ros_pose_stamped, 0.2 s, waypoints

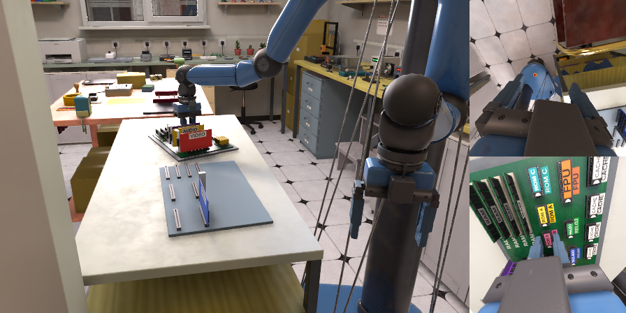R 412 -577 36, 1 0 -100, -99 -12 -1, 23. L 353 365 134, 1 1 -100, 81 -59 1, 94. Base. Camera 797 744 477, -37 -85 -37, -92 40 0
right_pose: {position: {x: 0.4122, y: -0.5770, z: 0.0357}, orientation: {x: -0.748, y: 0.664, z: -0.003, w: 0.001}}
right_gripper: {position: 0.0229}
left_pose: {position: {x: 0.3535, y: 0.3649, z: 0.1342}, orientation: {x: -0.891, y: -0.453, z: -0.008, w: 0.000}}
left_gripper: {position: 0.0940}
base: {forward: 0.0000, left: 0.0000, turn_left: 0.000}

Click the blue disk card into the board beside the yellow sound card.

right_pose: {position: {x: 0.4122, y: -0.5761, z: 0.0453}, orientation: {x: -0.748, y: 0.664, z: -0.001, w: 0.002}}
left_pose: {position: {x: 0.3538, y: 0.3647, z: 0.1341}, orientation: {x: -0.891, y: -0.453, z: -0.008, w: 0.000}}
